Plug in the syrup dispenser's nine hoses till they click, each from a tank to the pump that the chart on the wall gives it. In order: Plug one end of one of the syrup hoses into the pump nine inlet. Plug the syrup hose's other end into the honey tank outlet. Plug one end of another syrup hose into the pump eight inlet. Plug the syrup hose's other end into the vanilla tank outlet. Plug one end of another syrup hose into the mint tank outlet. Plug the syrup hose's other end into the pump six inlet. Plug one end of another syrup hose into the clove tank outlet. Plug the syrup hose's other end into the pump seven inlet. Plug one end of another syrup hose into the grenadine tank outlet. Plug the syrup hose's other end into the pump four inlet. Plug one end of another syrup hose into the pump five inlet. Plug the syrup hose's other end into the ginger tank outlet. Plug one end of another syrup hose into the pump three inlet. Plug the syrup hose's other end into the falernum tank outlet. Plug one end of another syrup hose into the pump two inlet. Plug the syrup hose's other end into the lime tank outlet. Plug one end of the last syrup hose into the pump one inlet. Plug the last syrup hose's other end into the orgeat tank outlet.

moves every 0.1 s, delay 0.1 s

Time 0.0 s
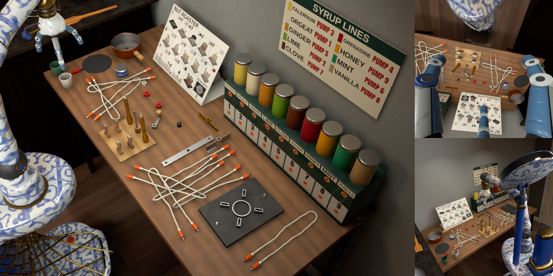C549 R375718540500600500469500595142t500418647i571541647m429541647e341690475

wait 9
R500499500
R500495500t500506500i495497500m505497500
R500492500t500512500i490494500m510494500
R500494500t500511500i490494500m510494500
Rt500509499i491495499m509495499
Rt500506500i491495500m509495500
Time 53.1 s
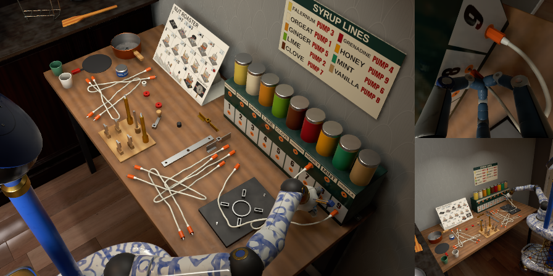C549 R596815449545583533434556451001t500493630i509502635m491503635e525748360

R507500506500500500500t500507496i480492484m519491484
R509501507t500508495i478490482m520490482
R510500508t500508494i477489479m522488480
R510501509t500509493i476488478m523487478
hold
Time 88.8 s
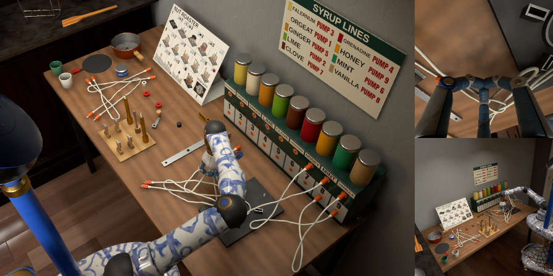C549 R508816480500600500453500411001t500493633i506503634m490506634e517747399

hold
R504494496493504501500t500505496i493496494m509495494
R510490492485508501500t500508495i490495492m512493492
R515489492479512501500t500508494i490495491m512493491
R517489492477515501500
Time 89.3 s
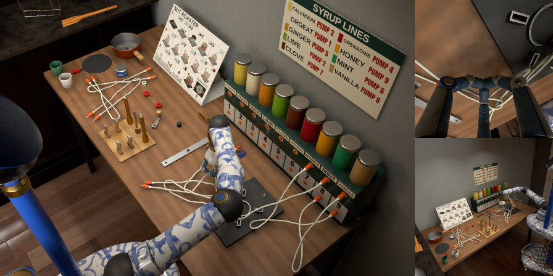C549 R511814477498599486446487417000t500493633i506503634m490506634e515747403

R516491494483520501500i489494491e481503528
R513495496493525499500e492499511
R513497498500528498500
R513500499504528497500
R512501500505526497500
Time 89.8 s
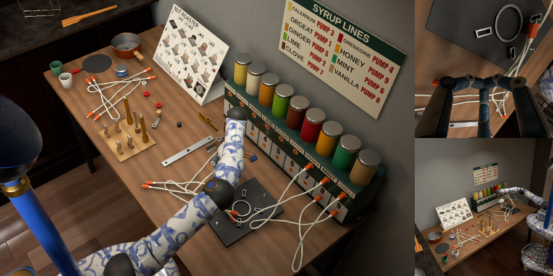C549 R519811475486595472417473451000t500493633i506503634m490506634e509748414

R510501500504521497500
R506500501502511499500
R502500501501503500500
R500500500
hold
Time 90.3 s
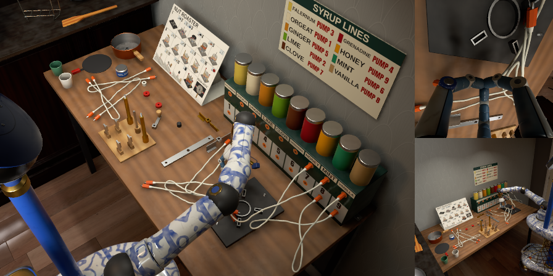C549 R522811475482597481407478472000t500493633i506502634m490506634e512747409

hold
hold
R500508502503503496500
R501518505506506493500
R501522505508508492500
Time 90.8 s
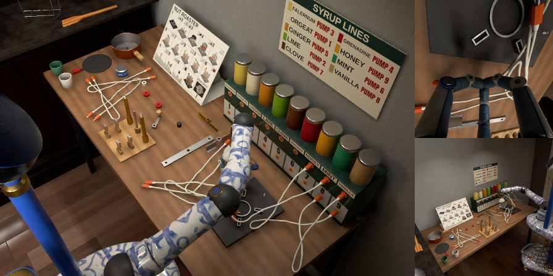C549 R522814476486598484405482475000t500493633i506502634m490506634e513747407

R501523506509508491500
R501521506508508491500
R500518505507507492500i489495491
R500511503505504496500t500503496i494498494m508495494
Rt500495498i503503497m500499497
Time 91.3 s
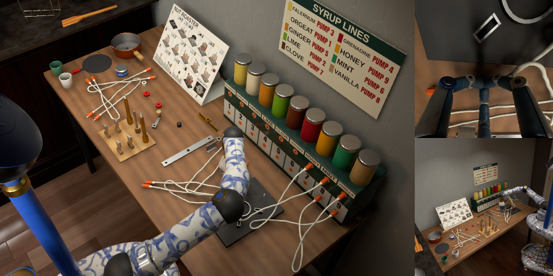C549 R523825480500600499401500487000t500493633i506502634m490506634e515745402

Rt500489500i509506499m495502498
Rt500489501i509507500m493503499
Rt500493501i509507501
Rt500498500i504503501
Ri501501501m499501501
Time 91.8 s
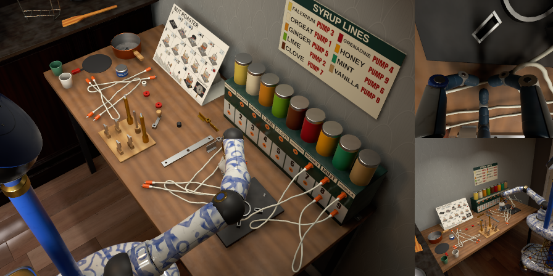C549 R523826480500600500401500487020t500482633i516509632m484509632e516745401

Ri499500500
hold
hold
R500496502503496498500
R501492505505491495500
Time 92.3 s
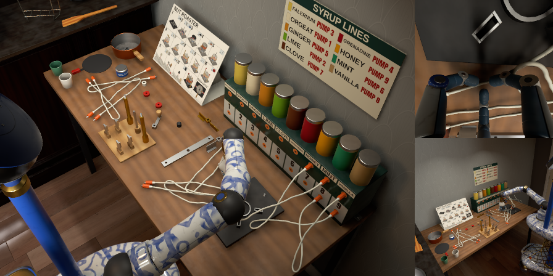C549 R523825480500600501401500486021t500482633i516509633m484509633e516745401

R502490509508485492500
R504491513510481490500
R506492514511479488500e503495488
R508492515511478487500
R510492514510478486500
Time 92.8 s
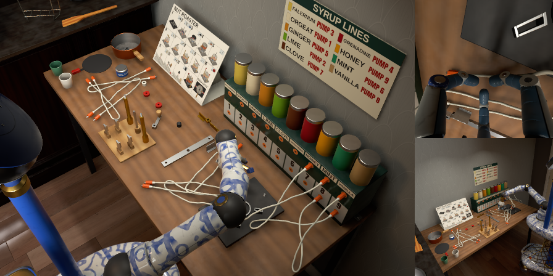C549 R525821487515597520413522457021t500482633i515510632m484509633e516741396

R511492514509479484500
R512492512508480483500
R511493511508481484500
R508496508506485486500
R504499504504490490500
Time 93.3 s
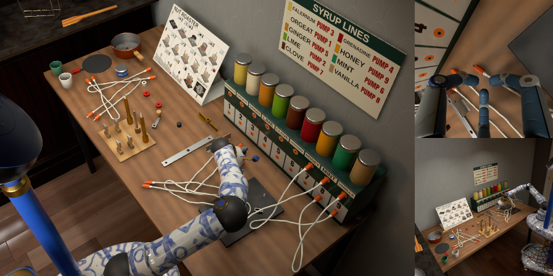C549 R532816495530585543445552435021t500482633i515510632m484509633e517737391

R501501502502495495500
R501500500
hold
hold
R502508504
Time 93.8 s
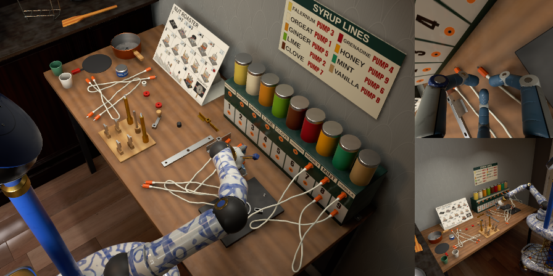C549 R532816496533582547453557433021t500482633i515510632m484509633e516736390

R503515508
R503518508
R503517505e503513508
R501516504e504514505
R501514502
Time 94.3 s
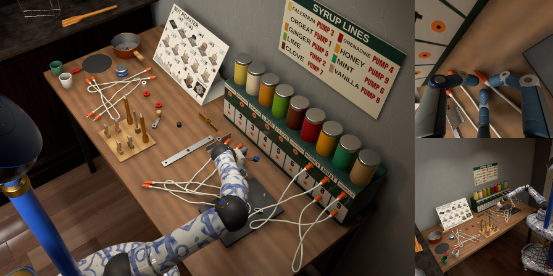C549 R534824499532582547453557433021t500482633i515510632m484509633e517742394

R501508501500500499500
hold
Ri496498500m505498500
hold
Ri496498500m505498500
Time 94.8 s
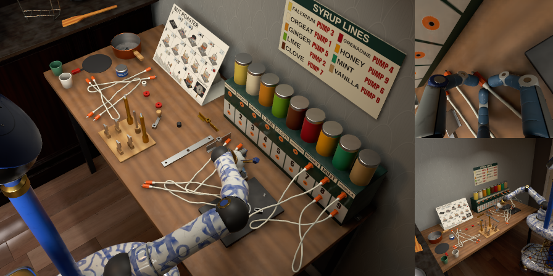C549 R534827499533582547453557433016t500482632i513508632m487507633e518744395

Ri496497500m505498500
Rt500500501i496497501m501500500
Ri496497500
Rt500501500i499499499m503499498
Rt500503499i496498496m506497497
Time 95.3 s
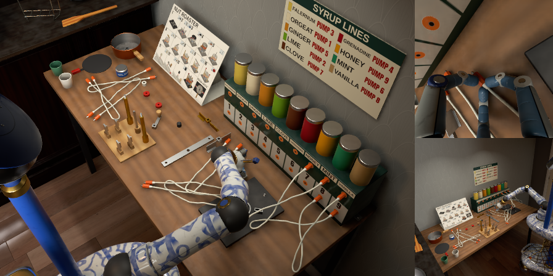C549 R534827499533582547453557433013t500481632i510506634m488506633e518744395

R500500500i495498495m507497496
R500497500
R501493500t500503499
R501491500t500503499i495498497
R500490500
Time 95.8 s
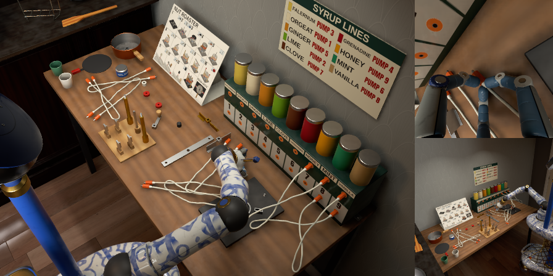C549 R534825499533582547453557433009t500484631i510505632m490505632e518744395

R500490500
R500492500i495498498
hold
Rm505498497
Rm506498497
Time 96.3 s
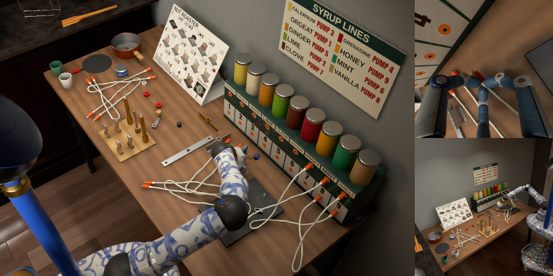C549 R534821499533582547453557433008t500485631i509505633m490505633e517741394

hold
R501495497500501500500t500504498i491496494m510496494
R505486492500504500500t500507497i488494491m513494491
R509477486501506500500t500507497i487494490m514494490
R511471482500507500500t500507497i486493489m515493489
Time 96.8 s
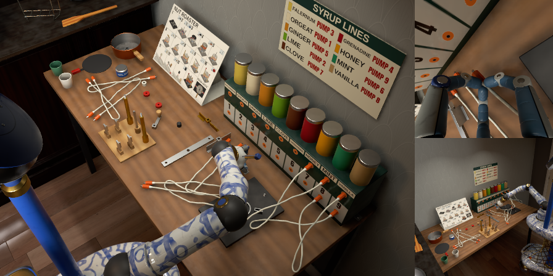C549 R536817497535582546451558435004t500489629i509503633m491503633e517739392

R513468480499508500500t500504498i484494488m516494488
R513470482500508500500m517494488
R517482484498507499500t500505498i483494487m517494487e498492490
R526498486495506497500t500506498i482493486m518493486
R534509488493506494500t500506497i481493485m519493485
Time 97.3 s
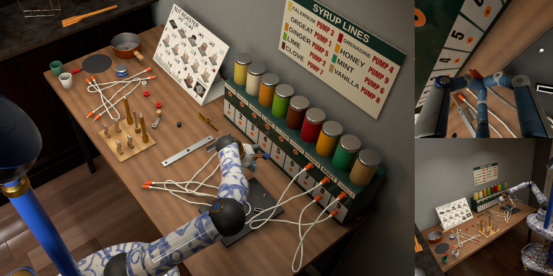C549 R544804487542582539443557441002t500491628i509502633m491501633e514730384

R539512488493506493500t500507496i480492484m520492484
R540513487493506493500t500508496i480492483m521492483
R538515485493506493500t500508495i479491482m521491481
R531515488494505493500t500509495i478491481m522491481
R523513493495504494500t500509494i478491480m523491480
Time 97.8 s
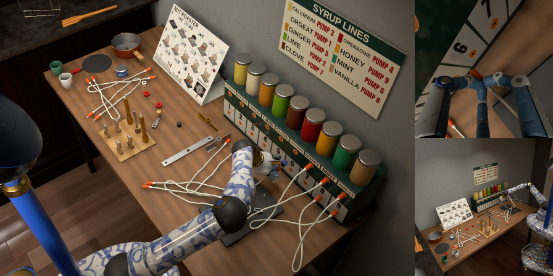C549 R566812479555580523443556440001t500492629i509502634m491501634e516735389

R514510496496502496500
R506504498i477490480
R501500500
hold
Rt500510494
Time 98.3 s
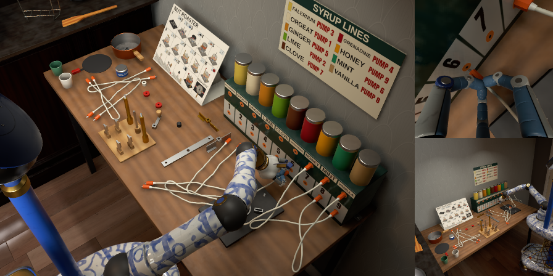C549 R571815478559579518444556439001t500492629i509501634m491501634e516738392

R500500501500501499500m523491479
R503500503501501499500
R506501505501501499500t500510493i477490479m524490479
R507501505
R507500505
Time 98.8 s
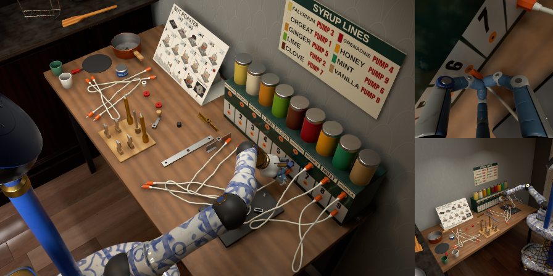C549 R573815479560578518444557440001t500493630i509502634m491502635e516739394

R508499505
R509500505
R511500506
R512500506
R509500505i476488479
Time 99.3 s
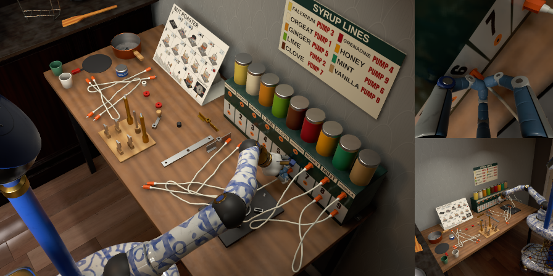C549 R575815481560578518444557440001t500494629i509504635m491504635e516741396

R507501503
R501501500
R497501497m524487478e502499495
Rt500509493
Ri476489478
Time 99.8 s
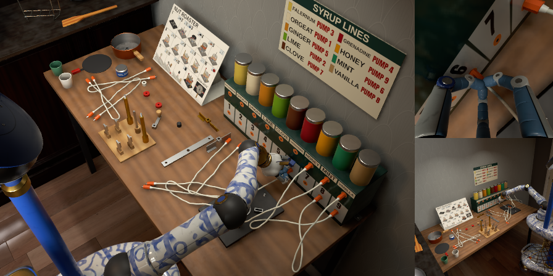C549 R575815481561578518444557440001t500493630i509502635m491502635e517741395

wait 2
R499500499t500510493i477490479m523490479
R498500499t500504497i485494486m515494486
Rt500495501i499502494m502502494
R497499498t500490502i506507497m494507497
R497499498t500490503i507508498m493508498
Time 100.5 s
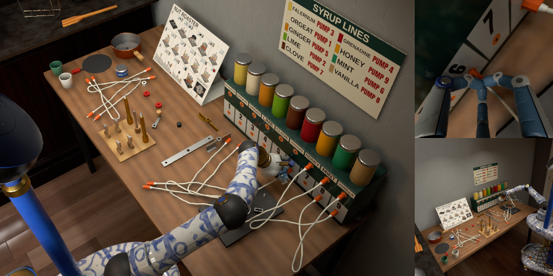C549 R574815481561578518444557440003t500491630i509502633m491502633e517741395

R497498498i507507501m492507501
R495493498i504502501m496503501
R491486498i501500501m499500501
R486484497
R481486494500501501500
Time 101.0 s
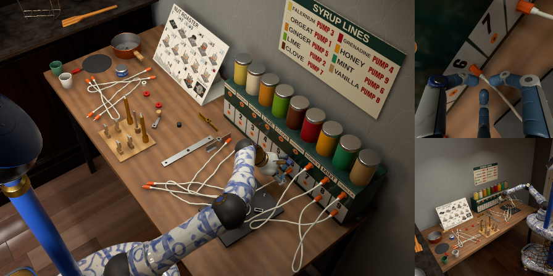C549 R570811479561577518444558440021t500482633i516509633m484509633e516738393

R472492491501503505500
R461497489502506509500
R454500487502509512500
R448500487502511515500e496489490
R447500487502512516500e497491491
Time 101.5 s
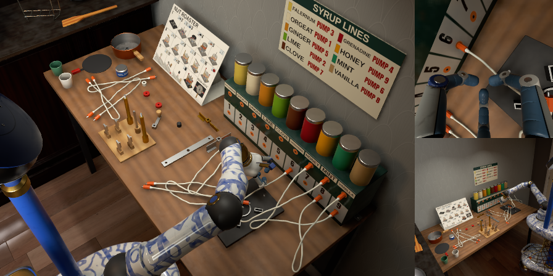C549 R550808473551585515431551449021t500482633i516509633m484509633e512729388

R448501487502512515500e496491492
R447501487501512515500e496492494
R448502486500512515500e497494495
R448503487500513515500e497495496
R448503487499513516500e498497498
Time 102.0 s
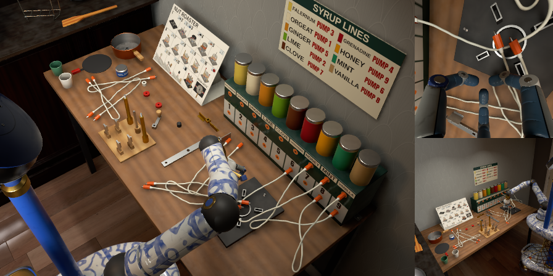C549 R521809466530595509410531468020t500482633i516509633m484509633e510723384

R447504487498514516500e500499499
R448506487498514516500
R450510487497513515500
R454512488497511513500
R464513491498507508500
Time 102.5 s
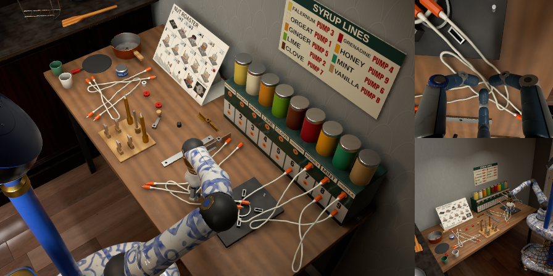C549 R492813458505600502400505492020t500482633i516509633m484509633e509722383

R477513494e501504506
R488508497
hold
hold
hold
R502508502500497501500
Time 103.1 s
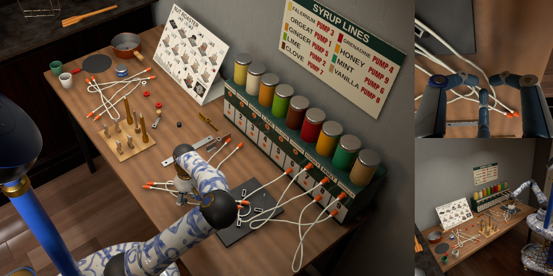C549 R483818456501600500400501496020t500482633i516509633m484509633e509722385

R503516503500494501500
R504518503500494500500
R503517502500496499500
R501515501500498500500
R500513500500499500500
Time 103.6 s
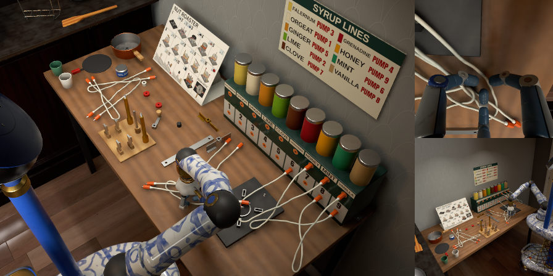C549 R485825457500600500401500488020t500482633i516509633m484509633e511727389

R500508500
hold
hold
Rt500503500i497499500m503499500
Rt500505500i495497500m504498500
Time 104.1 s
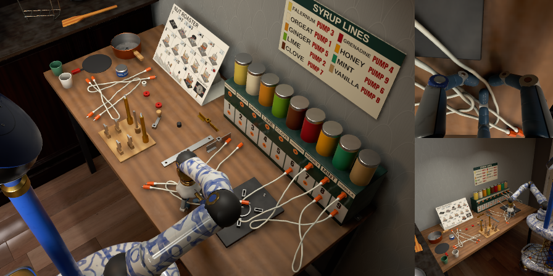C549 R485829457500600500401500487020t500482633i516509633m484509633e512729390

Rt500505500m504498500
Rt500504500i495497500m504497500
Rt500504500i495497500m505497500
Rt500505500
Rt500505499i494497499m506497499
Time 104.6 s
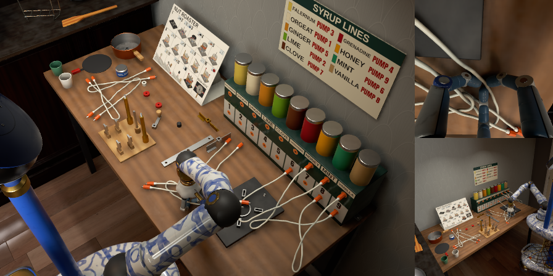C549 R485829457500600500401500487010t500487633i512506634m488506633e512729390

Rt500506499i498499499m506497499
Rt500501499m506497499
Rt500503498i495497497m505498497
Rt500505496i491495495m506497495
hold
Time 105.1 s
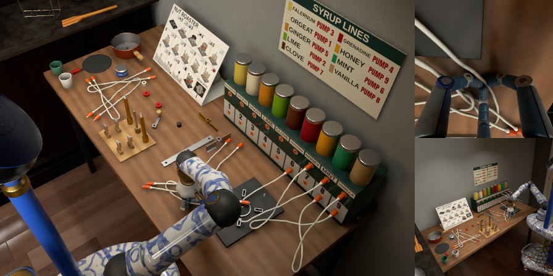C549 R485828457500600500401500487006t500490634i512506634m492504634e512728390

R501500500
R501497500i492496495
R500492500
R500490500
R500490500e500498496
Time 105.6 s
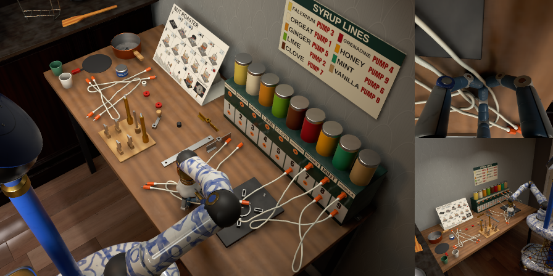C549 R485827457500600500401500487005t500491633i511506634m491504634e511728389

R500487500e500497495
R500484500e498494494
R500482500e497493494
R499482500
R500489500
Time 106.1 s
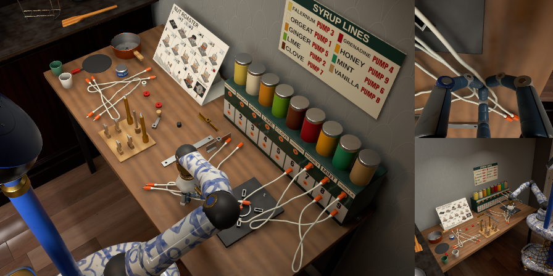C549 R485819457500600500401500487005t500491633i510506634m491504634e510725386

hold
hold
hold
R498491496497505495500t500505497i492495495m508497495
R495482493494510489500t500507495i489494492m511495492
